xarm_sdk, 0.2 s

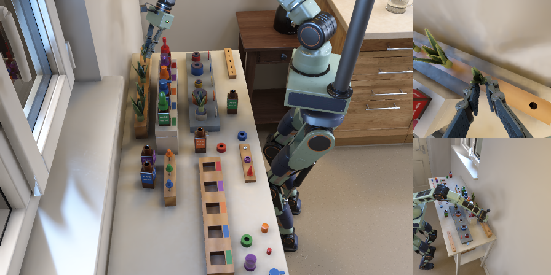R 690 -31 120, 29 44 -85, 84 -54 0, 14. Base. Camera 105 1361 1067, 16 -70 -69, -97 -23 0
arm.set_servo_cartesian([689.6, -31.3, 120.2, 179.9, -31.9, 57.1])
arm.set_gripper_position(85)
base.move(0.0, 0.0, 0.0)

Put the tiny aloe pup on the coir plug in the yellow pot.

arm.set_servo_cartesian([661.3, -33.0, 152.2, 179.9, -31.9, 57.1])
arm.set_gripper_position(71)
base.move(0.0, 0.1, 0.0)
